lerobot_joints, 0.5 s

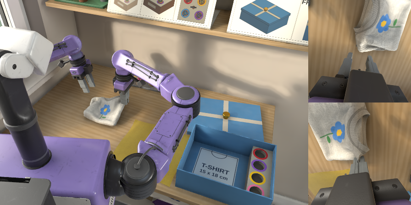R joints 102 32 83 83 -45 -108 13, 564 -128 70, 1 3 -100, 95 -30 0, 5. L joints 109 4 56 43 -10 -97 -50, 636 49 80, -7 -23 -97, -95 30 0, 39. Torso joints 566. Base. Camera -364 -311 841, 77 4 -64, 7 -100 1
{"right_j1.pos": 101.6, "right_j2.pos": 31.7, "right_j3.pos": 83.0, "right_j4.pos": 82.8, "right_j5.pos": -45.0, "right_j6.pos": -107.8, "right_j7.pos": 12.8, "right_grip.pos": 5, "left_j1.pos": 109.1, "left_j2.pos": 4.4, "left_j3.pos": 55.6, "left_j4.pos": 42.6, "left_j5.pos": -9.9, "left_j6.pos": -97.3, "left_j7.pos": -49.7, "left_grip.pos": 41, "t1.pos": 566.2, "forward.pos": 0.0, "left.pos": 0.0, "turn_left.pos": 0.0}

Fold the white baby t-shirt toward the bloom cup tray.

{"right_j1.pos": 102.5, "right_j2.pos": 31.7, "right_j3.pos": 82.9, "right_j4.pos": 83.3, "right_j5.pos": -44.1, "right_j6.pos": -108.3, "right_j7.pos": 13.4, "right_grip.pos": 0, "left_j1.pos": 109.2, "left_j2.pos": 4.5, "left_j3.pos": 55.7, "left_j4.pos": 42.4, "left_j5.pos": -9.7, "left_j6.pos": -97.6, "left_j7.pos": -49.7, "left_grip.pos": 41, "t1.pos": 566.2, "forward.pos": 0.0, "left.pos": 0.0, "turn_left.pos": 0.0}
